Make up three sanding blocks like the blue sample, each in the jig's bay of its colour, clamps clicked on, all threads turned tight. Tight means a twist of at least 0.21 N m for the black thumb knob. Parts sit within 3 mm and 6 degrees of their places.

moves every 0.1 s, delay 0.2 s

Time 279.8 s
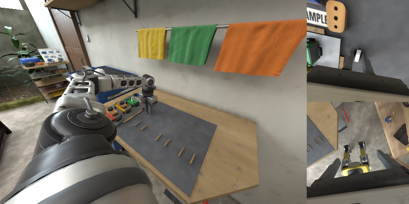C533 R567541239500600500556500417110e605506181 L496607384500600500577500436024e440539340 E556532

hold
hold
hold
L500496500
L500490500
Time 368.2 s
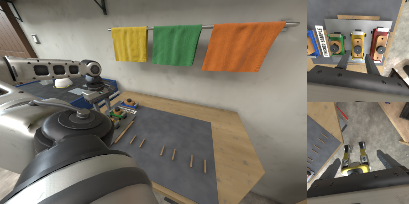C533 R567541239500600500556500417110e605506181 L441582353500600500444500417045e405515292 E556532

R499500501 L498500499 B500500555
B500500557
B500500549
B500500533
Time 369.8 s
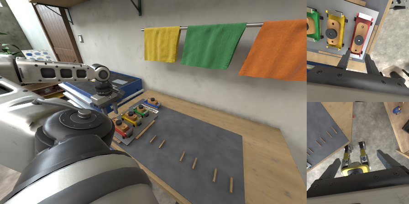C533 R568541239500600500556500417110e605506181 L454586347500600500444500417045e406514294 E556532

L510503495
L504501498
hold
L500500500
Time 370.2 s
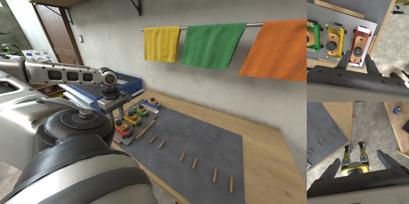C533 R568541239500600500556500417110e605506181 L460588344500600500444500417045e408514298 E556532

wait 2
L500504500
L500508500
L500511500
L500511500
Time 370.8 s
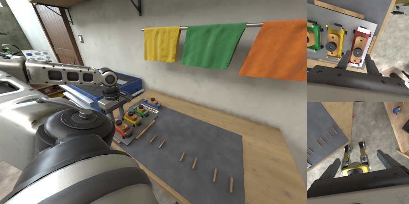C533 R568541239500600500556500417110e605506181 L460589344500600500444500417045e408514299 E556532

L500508500
L499505500
hold
hold
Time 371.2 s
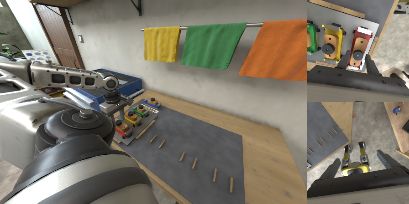C533 R568541239500600500556500417110e605506181 L460593344500600500444500417045e408515300 E556532

hold
L500500500500500500460
L500500500500500500460
L500500500500500500460
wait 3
L500500500500500500490
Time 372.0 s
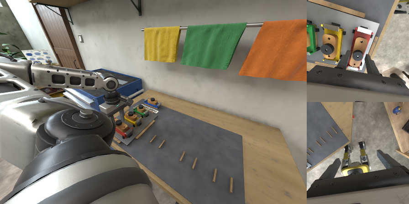C533 R568541239500600500556500417110e605506181 L460593344500600500444500417029e408515300 E556532

L500500500500500500490
L500500500500510500490
L500500500500529500500e499504500
L500500500500543500500
L500500500500547500500
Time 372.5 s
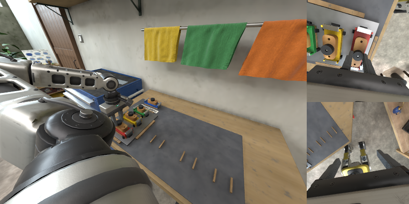C533 R568541239500600500556500417110e605506181 L460593344500600500440500420029e408515300 E556532

L500500500500537500500e499505500
L500500500500519500500
hold
hold
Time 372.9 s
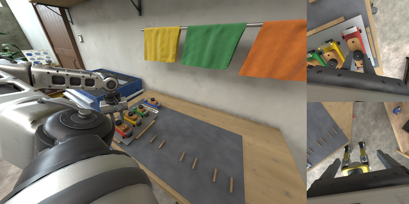C533 R567541239500600500556500417110e605506181 L460593344500600500406500466029e407517300 E556532

L500500499500502500512
hold
hold
hold
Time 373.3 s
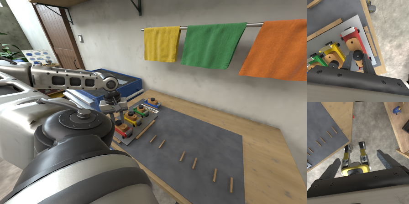C533 R568541239500600500556500417110e605506181 L460593344500600500404500471041e407517299 E556532

L500499501
L500491500
L500483500
L500475500
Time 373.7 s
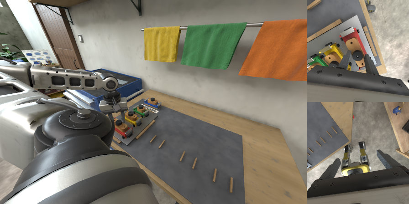C533 R568541239500600500556500417110e605506181 L460593344500600500404500472041e407517299 E556532

L500470500
L500467500
L500468500
L500473500
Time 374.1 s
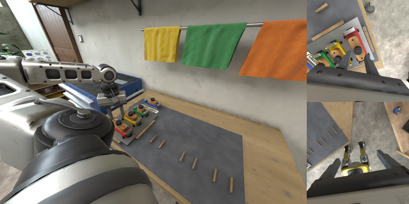C533 R568541239500600500556500417110e605506181 L460581344500600501404500472041e407515296 E556532

L500479500
L500489500
L500497500
hold
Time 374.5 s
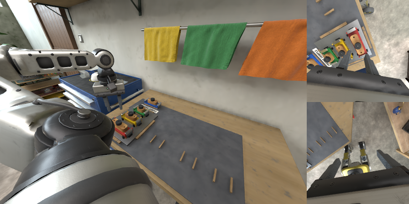C533 R568541239500600500556500417110e605506181 L460570344500600501404500472041e407514295 E556532

hold
hold
hold
hold
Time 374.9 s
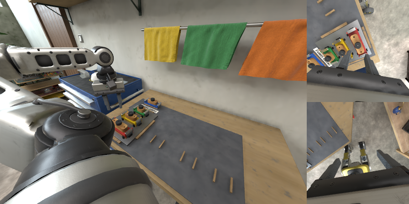C533 R568541239500600500556500417110e605506181 L460570344500600500404500472041e407514295 E556532

hold
hold
hold
hold
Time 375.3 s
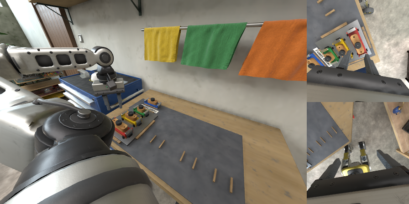C533 R568541239500600500556500417110e605506181 L460570344500600500404500472041e407514295 E556532

done
